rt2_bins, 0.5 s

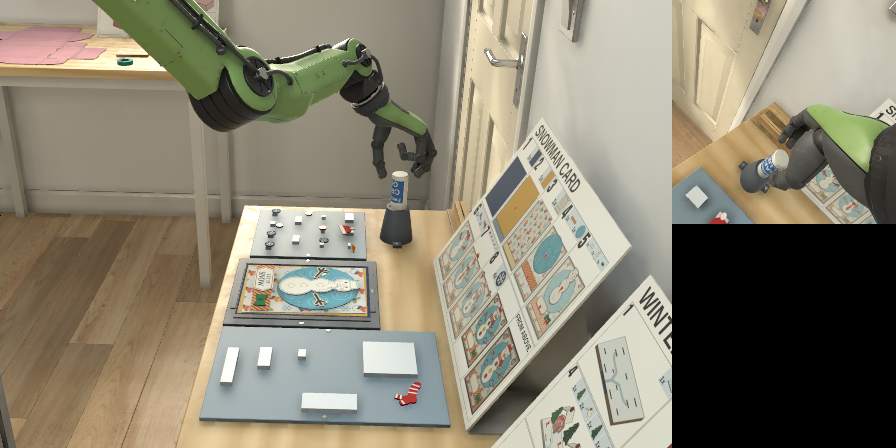R 530 -512 127, 1 -1 -100, 49 -87 2, 46, tips 15 16 124, 24 77 125, 6 77 126, -10 40 66. Base. Camera -705 -742 645, 86 24 -45, 28 -96 2

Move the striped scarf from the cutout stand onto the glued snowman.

0 128 128 137 130 129 119 133 128 127 128 128 129 128 128 128 128 128 128 128 128 128 128
